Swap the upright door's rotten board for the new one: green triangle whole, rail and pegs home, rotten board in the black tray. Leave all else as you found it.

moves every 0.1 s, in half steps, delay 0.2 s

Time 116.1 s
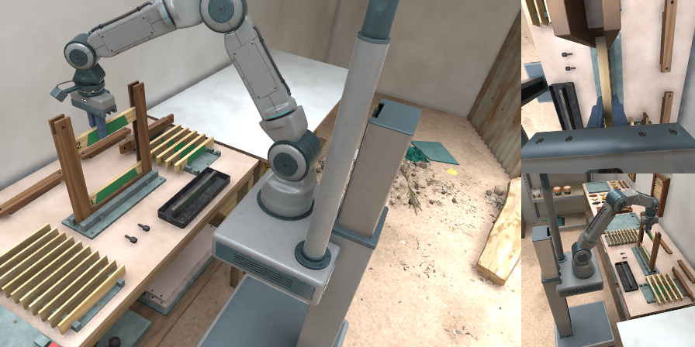C537 R402646470500600500411500546012e483552469

R500590500498500501500
R500590500
R501588502
R500576500
R500562500
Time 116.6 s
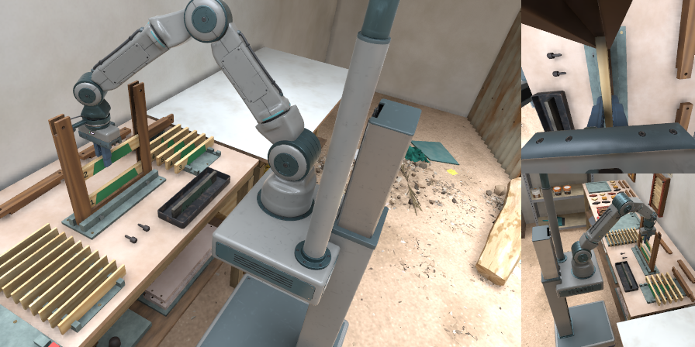C537 R402672470500600500411500546012e473562472

R500544500
R500530500
R500514500
hold
hold
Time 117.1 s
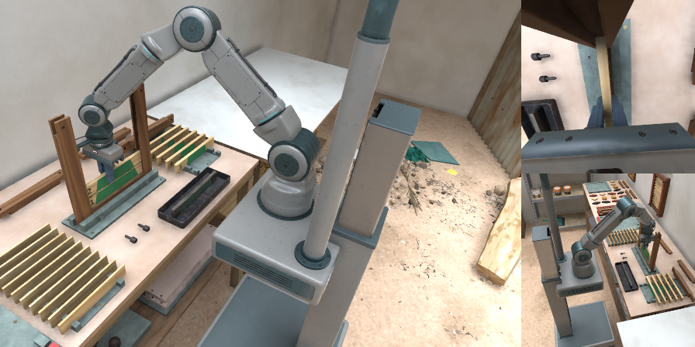C537 R402683469500600500411500546011e468566473

hold
R500500500500500500521
hold
hold
hold
R501480502
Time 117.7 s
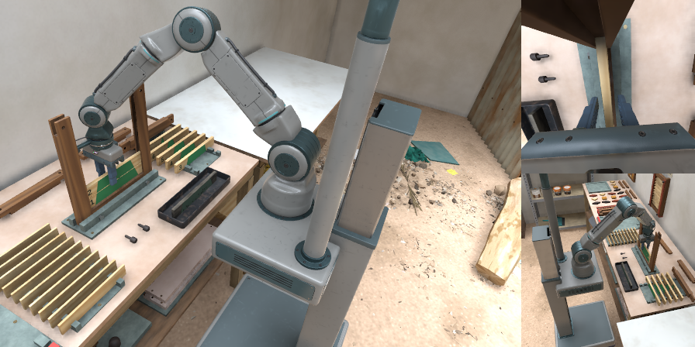C537 R402683469500600500411500546032e468567473

R501448502
R509428496
R526430485
R554450485
R583474493
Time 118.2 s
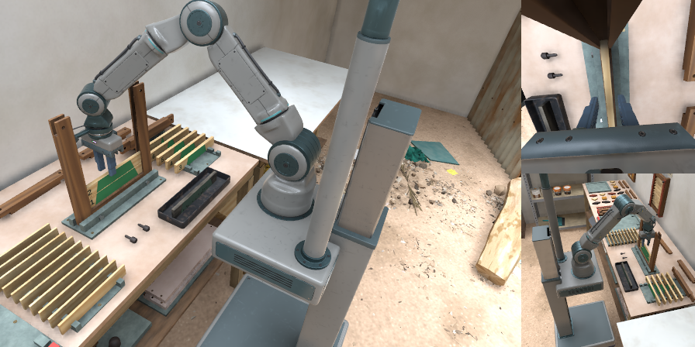C537 R403672469500600500411500546032e472562473

R602492513
R603500537
R595504561499500498494
R586506576
R575506586
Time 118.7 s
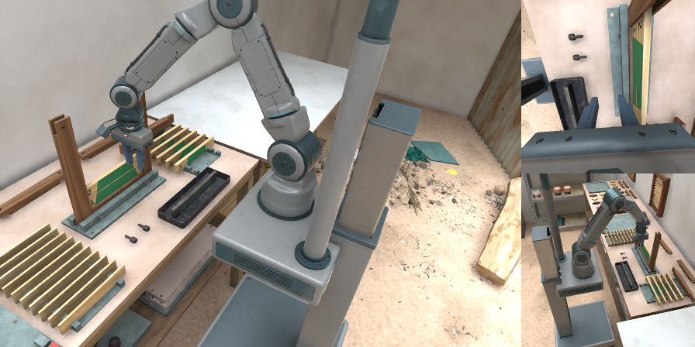C537 R426668472499600500411499546032e489550470

R563506593
R555508601
R551510602
R548512604
R540514607
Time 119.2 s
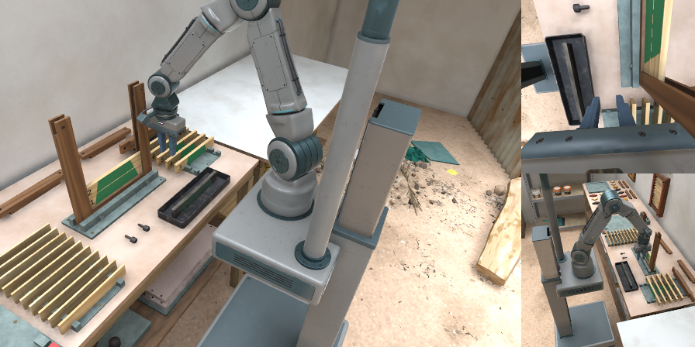C537 R444670496500600499411500546026e500546477

R532520608
R525524611
R518524600
R512520584
R507514555
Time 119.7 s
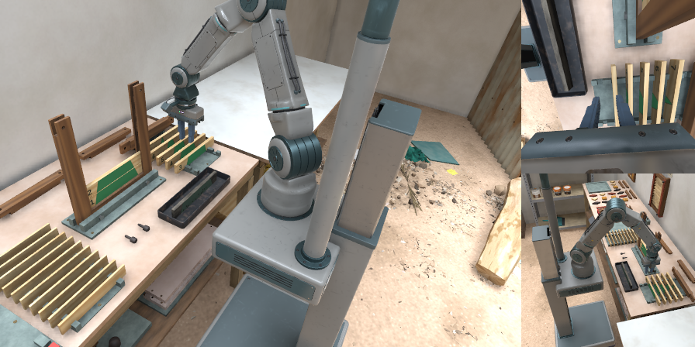C537 R454675526500600499411501546026e504552494

R501506525
hold
R499498498
hold
hold
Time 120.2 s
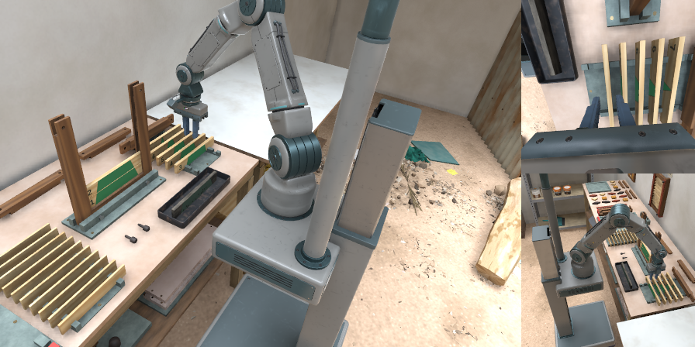C537 R455677533500600500411500546026e504555498

R498534501
R498568501
R498592501
R500592500
R499582498
R500566500
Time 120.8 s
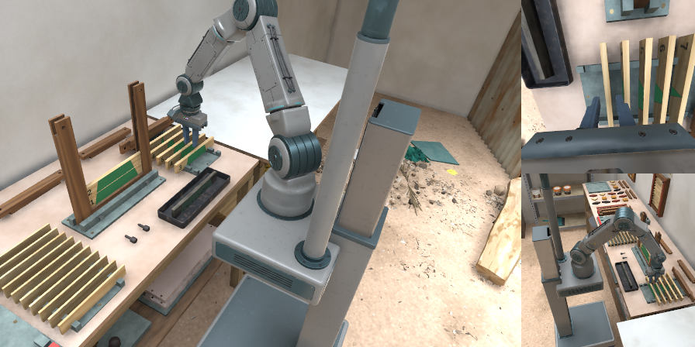C537 R455689534500600500411501546026e500561503

R500538500
hold
hold
R500498500500500500474
hold
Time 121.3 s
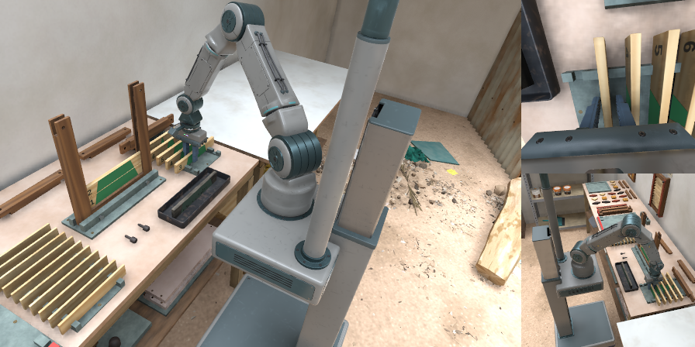C537 R455703533500600500411500546026e493569508

hold
R500500500
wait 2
R500464500
R500428500
R500400500
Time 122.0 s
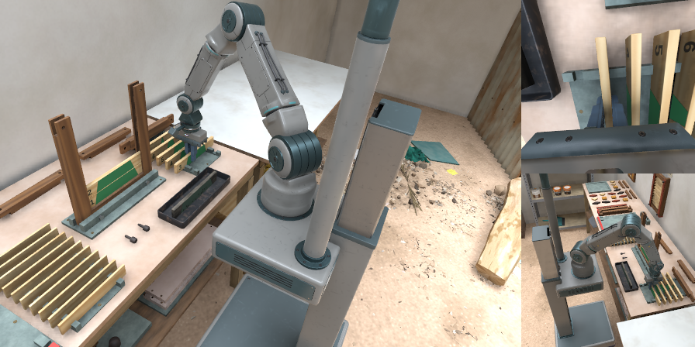C537 R455702533500600500411501546011e495568507

R500390500
R499386503500500500500
R500384500
R500386500
R500386500
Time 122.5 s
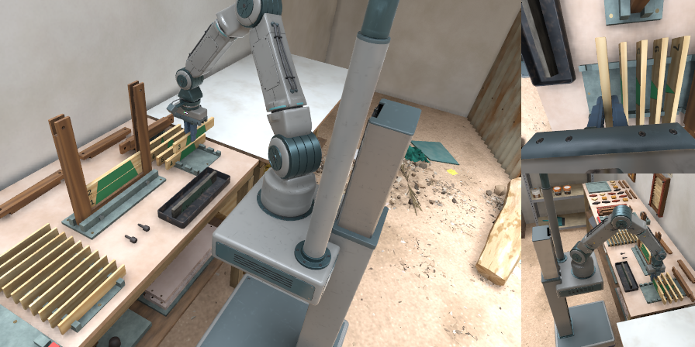C537 R455678534500600500411500547011e504556499

R500386500
R500386500
R500386500
R497388499
R492388490
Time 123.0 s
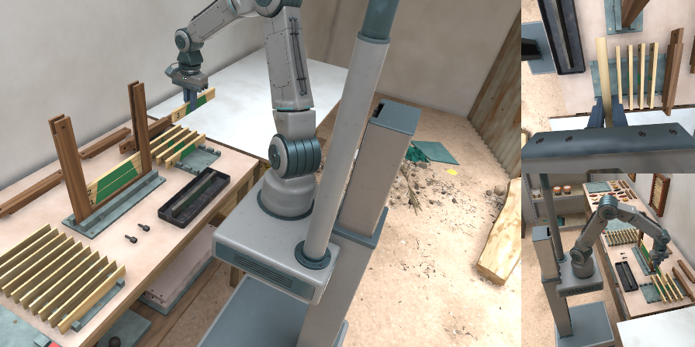C537 R455648533500600500411500546011e514545485

R481392480
R466404464
R450418449
R437438434
R429458425
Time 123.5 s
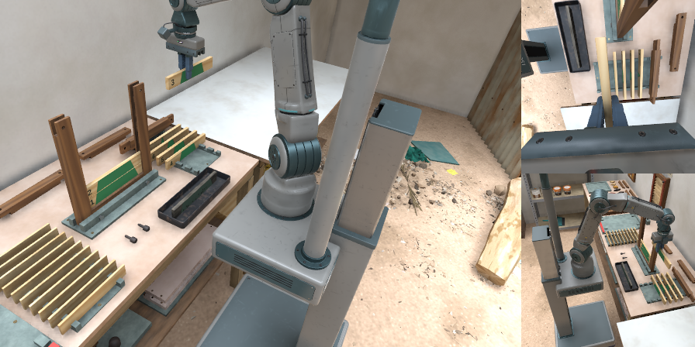C537 R449617528500600500411500546011e517540474

R423478421
R421490420
R420496418
R422498417
R423498414
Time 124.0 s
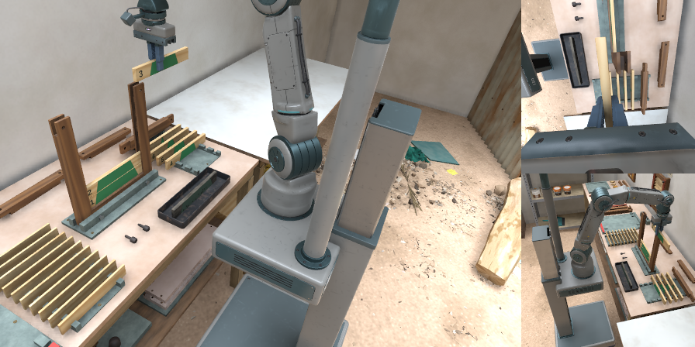C537 R432609510500600500411500546011e511541472

R427496413
R433498408
R441500405
R447504405
R455512413
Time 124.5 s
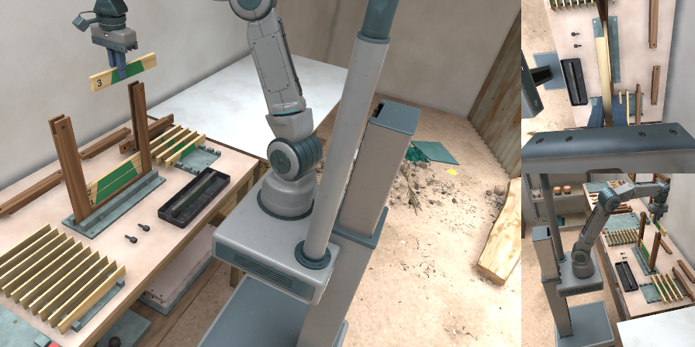C537 R410608485500600500411500546011e496546471

R470528441
R485538474
R498534494
R502524499
hold
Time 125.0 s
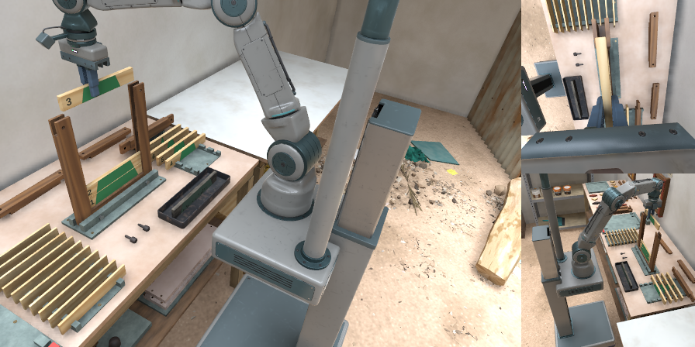C537 R402613469500600500411500546011e489549469

R501504502
hold
hold
R501522504507500497500
R502542506511500496500
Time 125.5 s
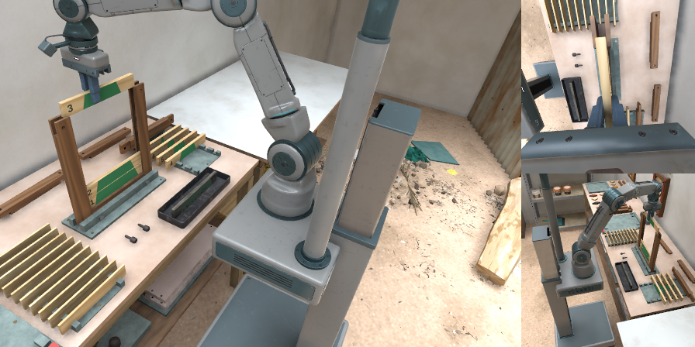C537 R402617469500600499411500546011e489549469

R499546503511500496500
R500536500507500497500
R497524497
R495514493
R496512495496500501500
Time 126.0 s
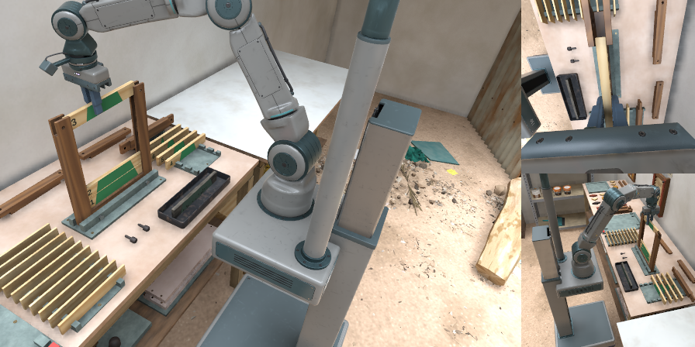C537 R402626470503600507411500546012e486550468

R499520498493500503500
R500540500491500504500e502506521
R501560502491500504500
R501574502
R501582502
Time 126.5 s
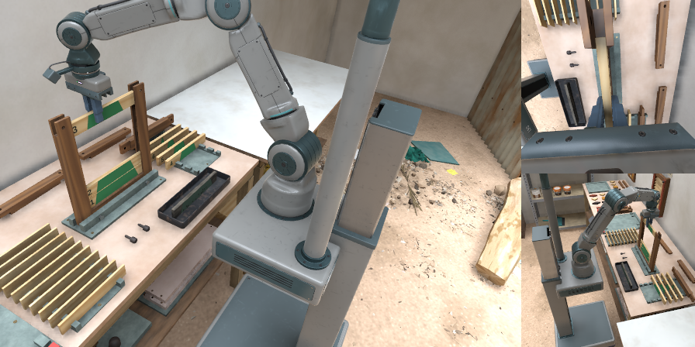C537 R402635469501600501411500546012e486552471

R500588500
R500590500
R500590500
R500588500
R500576500
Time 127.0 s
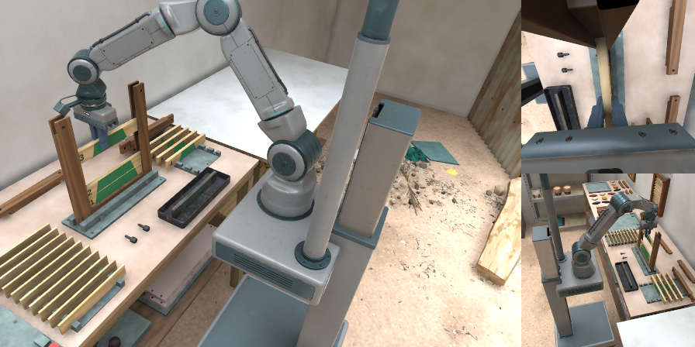C537 R402658469501600500411500546012e479558475

R500564500
R501546502
R500532500
R500514500
hold
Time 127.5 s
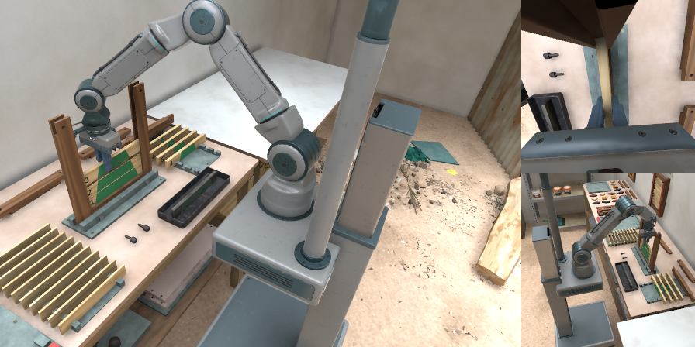C537 R402672469501600500411500546012e473563476

hold
R501500502500500500521
hold
R500500500
hold
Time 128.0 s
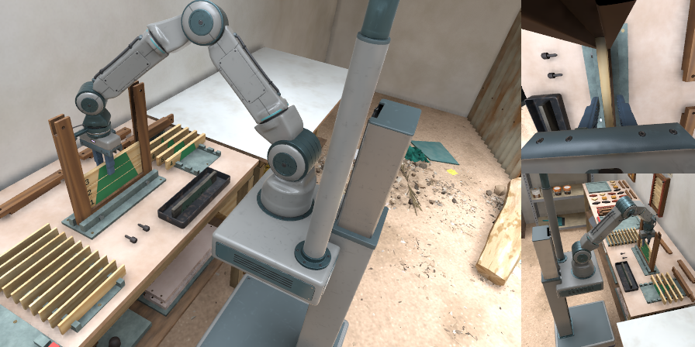C537 R402674470500600500411500546032e472564476

R500494500
R500466500
R502438499
R515426494
R532436487
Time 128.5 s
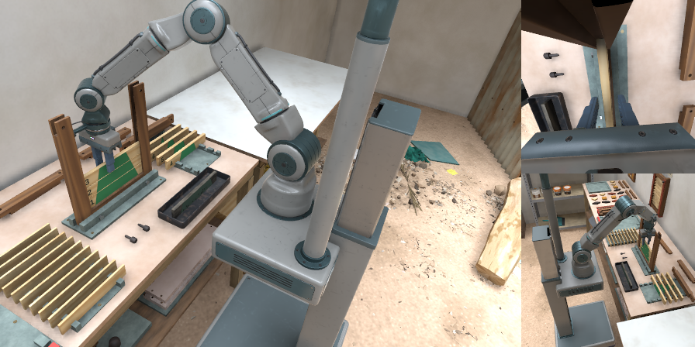C537 R402667469500600500411500546032e475561476

R561460486
R590484494
R602498518
R598502541500500500494
R589506562
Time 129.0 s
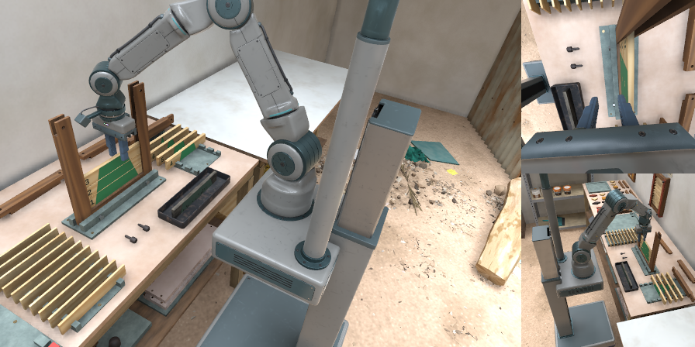C537 R416658467500600500411500546032e487551472

R580510572
R569514582
R560518590
R553520595
R549520597
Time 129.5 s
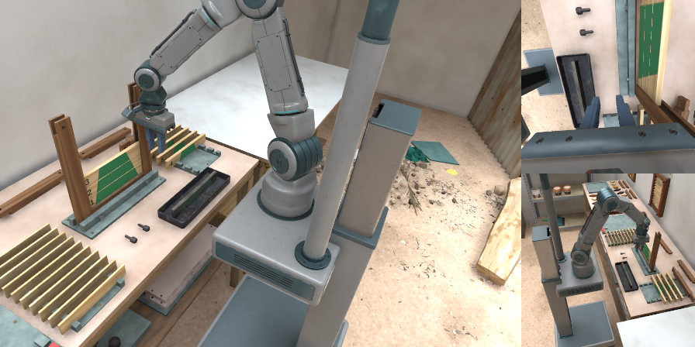C537 R439661487500600500411500546026e504544475

R541522598
R531526600
R517532603
R505534604
R491536602500500500500
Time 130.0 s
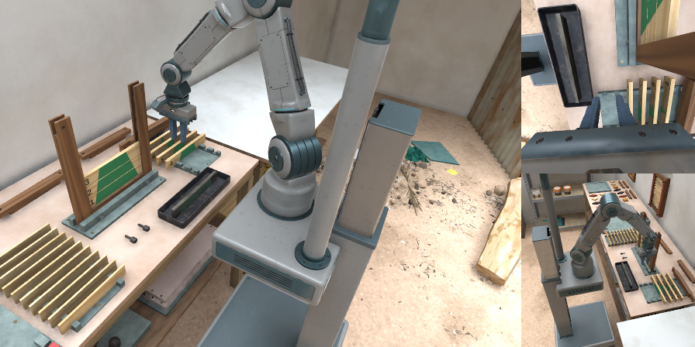C537 R449667510500600500411500546026e507546483

R483536597
R481532583e484546562
R484524562
R492514535
hold
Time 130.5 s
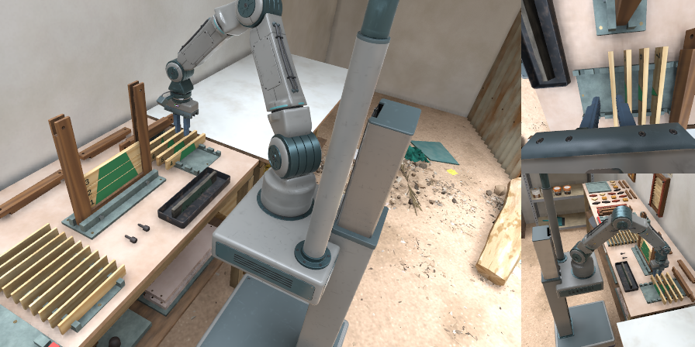C537 R447676535500600499411500546026e503557501

hold
hold
hold
hold
R498532501
R498568501
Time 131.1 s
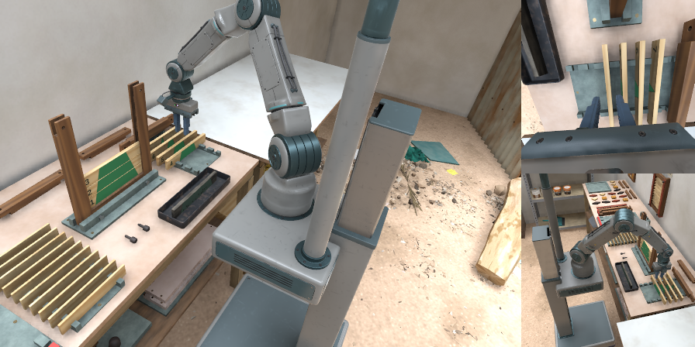C537 R446677538500600500411500546026e503560504

R498592501
R500592500
R500582500
R500566500
R500538500
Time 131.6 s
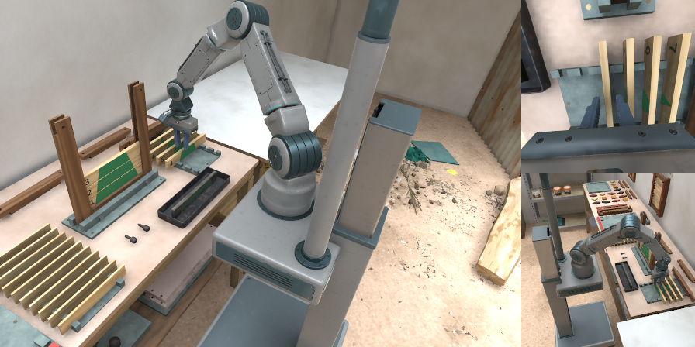C537 R446696538500600500411500546026e496569510

hold
hold
R500498500500500500474
R500500500
hold
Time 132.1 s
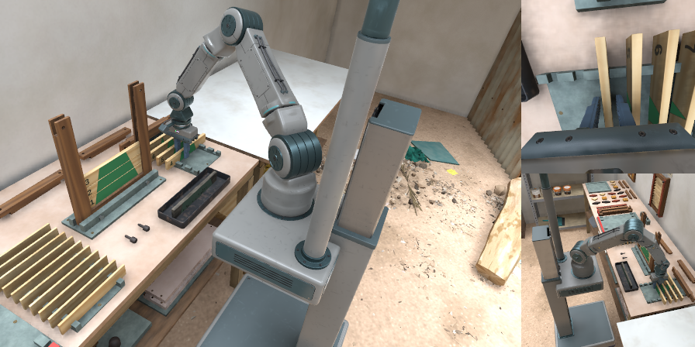C537 R446703538500600500411500546012e493574512

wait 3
R500466500
R500428500
R500400500
R500392500
R500388500
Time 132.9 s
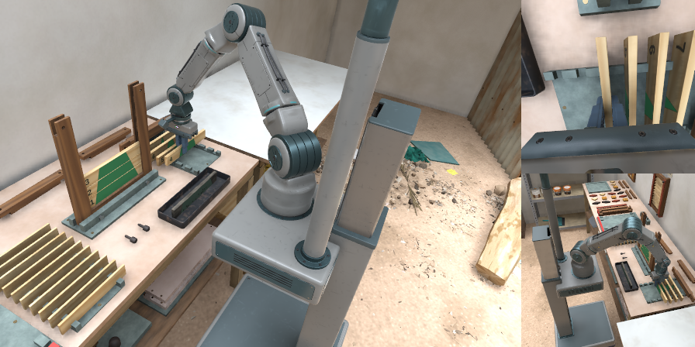C537 R446693538500600500411500546011e498567508

R500386500
R500386500
R500386500
R500386500
R500388500
